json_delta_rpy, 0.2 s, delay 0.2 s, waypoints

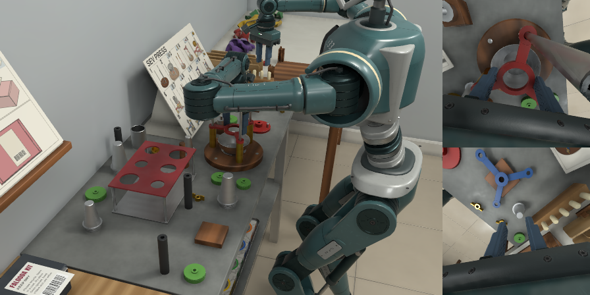R 460 -337 163, 1 0 -100, 94 -35 0, 32. L 381 68 104, -1 -1 -100, -94 34 0, 63. Base. Camera -162 1244 828, 38 -76 -53, -89 -45 1

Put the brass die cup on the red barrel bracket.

{"right": {"position": {"x": -0.5, "y": 0.5, "z": -0.7}, "rotation": {"roll": 0.4, "pitch": 0.0, "yaw": -0.1}}, "left": {"position": {"x": 0.1, "y": -0.2, "z": -1.9}, "rotation": {"roll": -0.1, "pitch": -0.3, "yaw": 0.0}, "grip": 0.68}, "base": {"forward": 0.1, "left": 0.1, "turn_left": 0.0}}
